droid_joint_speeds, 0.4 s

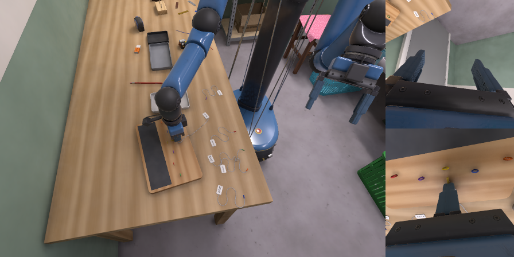R joints -5 41 44 4 -85 -133, 656 -145 36, 0 7 -100, -67 -74 -5, 0. L joints 6 14 137 1 -110 -6, 534 257 323, 66 5 -75, 0 100 6, 94. Torso joints 690. Camera 976 100 739, -47 -25 -85, -48 88 0

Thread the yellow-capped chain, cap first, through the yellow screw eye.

[0.05, 0.16, -0.32, 0.00, 0.16, -0.06, 1.00, 0.00, 0.00, 0.00, 0.00, 0.00, 0.00, 0.00, 0.000]
